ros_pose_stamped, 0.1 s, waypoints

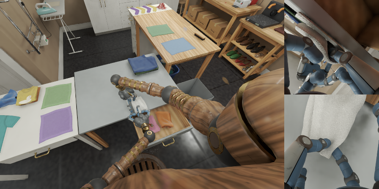R 657 -128 846, -16 -31 -94, 29 89 -35, 5, tips 0 -16 178, 115 0 177, 1 9 174, -115 0 177. L 549 -141 830, 94 2 -34, -35 5 -94, 15, tips 0 0 179, 34 0 132, 0 -35 132, -34 0 132. Base. Head -20 56. Camera 103 -25 1767, 52 -19 -83, -34 -94 0
right_pose: {position: {x: 0.6569, y: -0.1275, z: 0.8464}, orientation: {x: -0.161, y: -0.971, z: 0.169, w: 0.056}}
right_gripper: {position: 0.0049}
right_thumb: {thumb_x: 0.0000, thumb_y: -0.0156, thumb_z: 0.1776}
right_index: {index_x: 0.1150, index_y: 0.0002, index_z: 0.1774}
right_middle: {middle_x: 0.0011, middle_y: 0.0088, middle_z: 0.1739}
right_ring: {ring_x: -0.1153, ring_y: 0.0001, ring_z: 0.1767}
left_pose: {position: {x: 0.5486, y: -0.1407, z: 0.8299}, orientation: {x: -0.570, y: 0.590, z: -0.389, w: 0.420}}
left_gripper: {position: 0.0154}
left_thumb: {thumb_x: 0.0000, thumb_y: 0.0005, thumb_z: 0.1788}
left_index: {index_x: 0.0340, index_y: -0.0001, index_z: 0.1324}
left_middle: {middle_x: 0.0002, middle_y: -0.0345, middle_z: 0.1321}
left_ring: {ring_x: -0.0340, ring_y: -0.0002, ring_z: 0.1324}
base: {forward: 0.0000, left: 0.0000, turn_left: 0.000}
head: {pan: -0.348, tilt: 0.977}

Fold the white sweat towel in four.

right_pose: {position: {x: 0.6560, y: -0.1349, z: 0.8455}, orientation: {x: -0.187, y: -0.968, z: 0.158, w: 0.060}}
right_gripper: {position: 0.0000}
right_thumb: {thumb_x: 0.0000, thumb_y: -0.0038, thumb_z: 0.1707}
right_index: {index_x: 0.1142, index_y: 0.0002, index_z: 0.1781}
right_middle: {middle_x: 0.0003, middle_y: -0.0030, middle_z: 0.1667}
right_ring: {ring_x: -0.1154, ring_y: 0.0001, ring_z: 0.1766}
left_pose: {position: {x: 0.5486, y: -0.1412, z: 0.8301}, orientation: {x: -0.569, y: 0.592, z: -0.387, w: 0.419}}
left_thumb: {thumb_x: 0.0000, thumb_y: 0.0004, thumb_z: 0.1787}
left_index: {index_x: 0.0342, index_y: -0.0001, index_z: 0.1323}
left_middle: {middle_x: 0.0002, middle_y: -0.0346, middle_z: 0.1320}
left_ring: {ring_x: -0.0341, ring_y: -0.0002, ring_z: 0.1323}
base: {forward: 0.0005, left: 0.0002, turn_left: 0.000}
head: {pan: -0.346, tilt: 0.977}
